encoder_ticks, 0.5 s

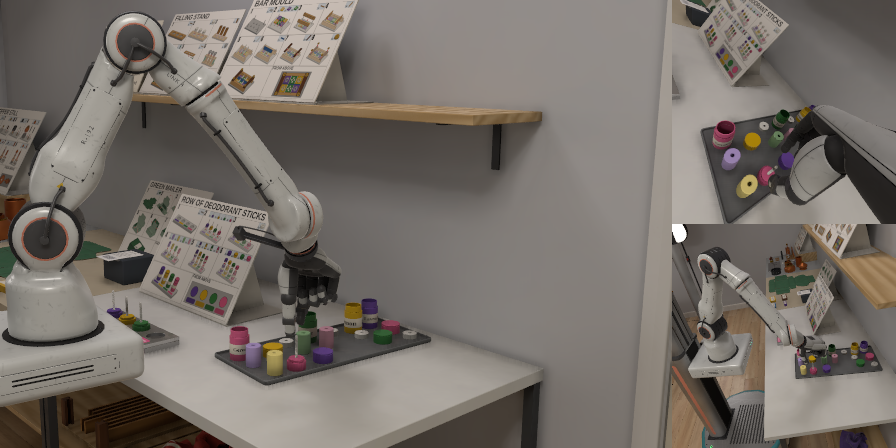R joints 22 20 124 53 47 -125, 542 -33 107, -4 10 -99, 77 63 3, 28, tips 21 32 176, 21 101 178, 9 61 105, -14 57 94, -30 55 84. Torso joints 517. Base. Camera -337 -1416 626, 57 80 -19, 82 -58 1
2294,2272,3457,2653,2581,630,28,21,32,176,21,101,178,9,61,105,-14,57,94,-30,55,84,517,0,0,2048

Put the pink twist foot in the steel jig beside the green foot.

2295,2338,3450,2724,2559,545,27,21,32,176,21,100,178,9,62,105,-14,57,93,-30,55,84,517,0,0,2048
